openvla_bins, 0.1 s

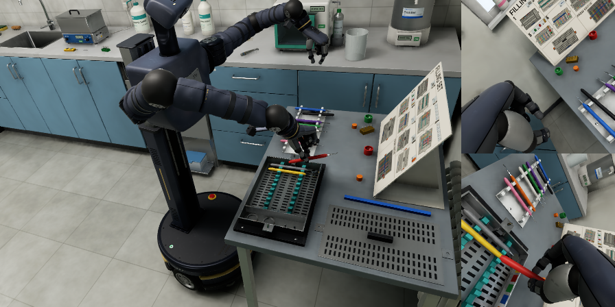R 239 10 1095, 44 82 36, 42 -55 72, 0, tips 15 37 124, 16 58 126, 6 44 65, -10 41 59, -21 41 53. L 352 -379 1424, 13 78 61, -85 -23 47, 6, tips 15 -32 125, 16 -62 126, 6 -43 74, -10 -40 66, -21 -39 60. Base. Camera 1707, -13 -78 -61

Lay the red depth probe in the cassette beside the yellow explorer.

121 130 134 135 120 133 0 128 128 128 128 128 128 128 128 128 128 128 128 128 128 128 128 128 128 128 128 128 16 128 128 128 128 128 128 128 128 128 128 128 128 128 128 128 128 128 128
